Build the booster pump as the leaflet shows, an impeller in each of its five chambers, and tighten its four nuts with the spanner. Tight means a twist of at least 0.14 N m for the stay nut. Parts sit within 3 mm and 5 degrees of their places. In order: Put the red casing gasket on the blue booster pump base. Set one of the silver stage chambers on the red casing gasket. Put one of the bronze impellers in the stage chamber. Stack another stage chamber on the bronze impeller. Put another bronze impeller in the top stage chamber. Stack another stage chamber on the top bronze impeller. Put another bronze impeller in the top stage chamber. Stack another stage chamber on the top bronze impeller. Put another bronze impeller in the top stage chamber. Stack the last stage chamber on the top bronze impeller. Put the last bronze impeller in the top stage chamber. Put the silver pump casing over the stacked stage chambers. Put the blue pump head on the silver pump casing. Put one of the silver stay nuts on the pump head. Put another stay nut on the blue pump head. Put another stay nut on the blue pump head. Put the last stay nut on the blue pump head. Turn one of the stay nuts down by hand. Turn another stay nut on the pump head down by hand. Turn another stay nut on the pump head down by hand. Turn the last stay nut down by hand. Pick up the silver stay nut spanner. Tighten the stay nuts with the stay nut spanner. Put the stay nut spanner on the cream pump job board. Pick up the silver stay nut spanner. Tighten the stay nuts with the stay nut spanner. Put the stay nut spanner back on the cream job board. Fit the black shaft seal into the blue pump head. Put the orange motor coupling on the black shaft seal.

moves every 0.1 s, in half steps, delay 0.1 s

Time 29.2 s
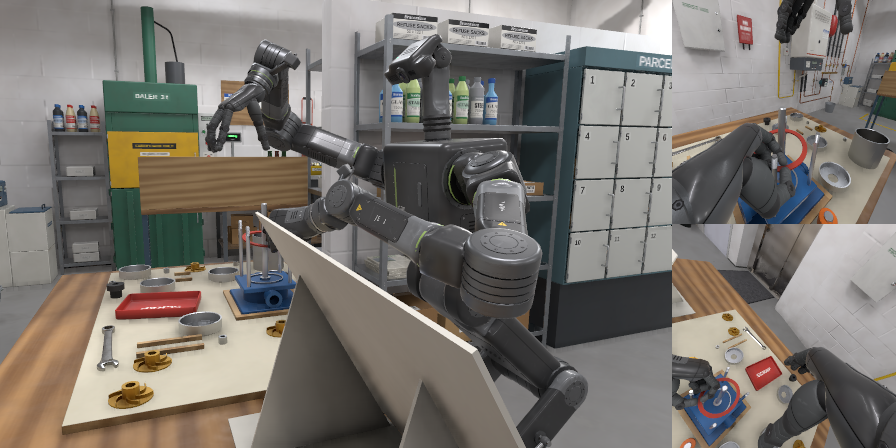C509 R450501514506600495423501436096t515488623i521606624m504606625r487607622l472604602e464489603 L473554498482571568597524501000t518464606i519446608m507456568r490459560l478460555e554542406

L503564501
L503554501
L501540502
L503532501
L503524501
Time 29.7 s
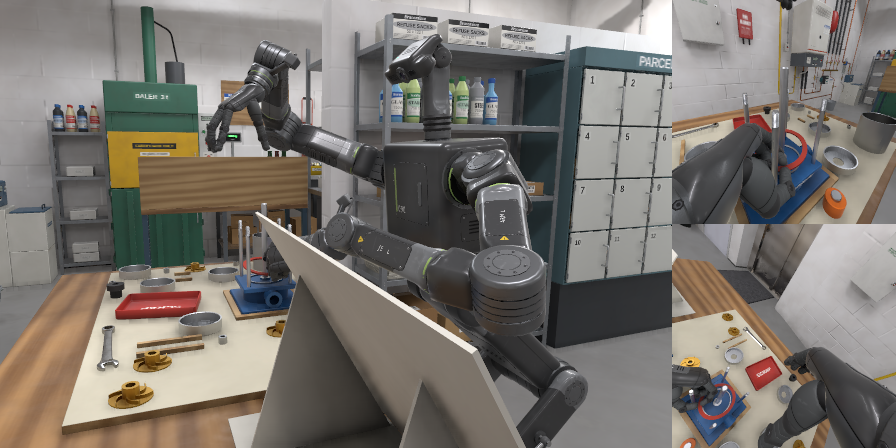C509 R450501514506600495423501436096t515488623i521606624m504606625r487607622l472604602e464489603 L473567498482571568597524501000t518464606i519446608m507456568r490459560l478460555e558549407

L503518501
hold
hold
hold
L500502500
L500504500
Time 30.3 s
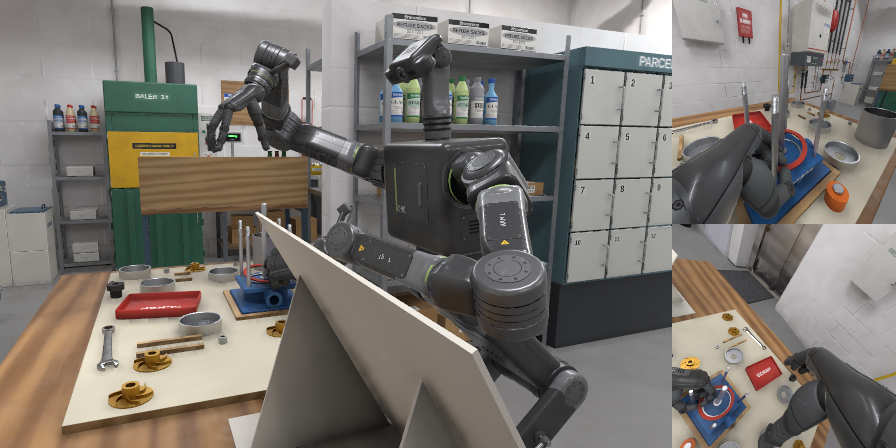C509 R450501514506600495423501436096t515488623i521606624m504606625r487607622l472604602e464489603 L473571498482571568597524501000t518464606i519446608m507456568r490459560l478460555e559551408

L501504502
hold
hold
hold
Lt500499499i500501499
Lt500501500i500501500
